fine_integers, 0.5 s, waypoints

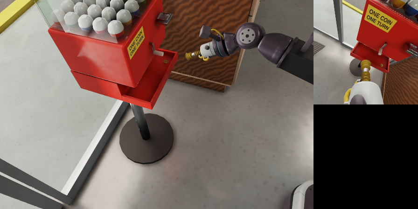R 219 813 928, -15 86 -49, 76 42 50, 40. Camera -293 639 1457, 48 30 -82, 39 -91 -11
21926,81283,92845,-8847,-21469,-11468,4000

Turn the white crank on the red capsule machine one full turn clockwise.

30742,88856,88875,-11040,-18894,-13259,4000
